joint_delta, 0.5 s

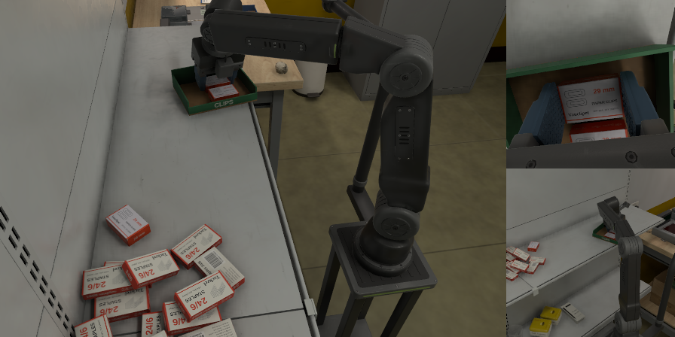R joints 28 7 87 -17 71 -129, 339 -290 24, 10 -37 -93, -97 -25 0, 55. Camera 390 489 474, -13 -72 -68, -99 16 2

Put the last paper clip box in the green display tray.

R500500502500499501515
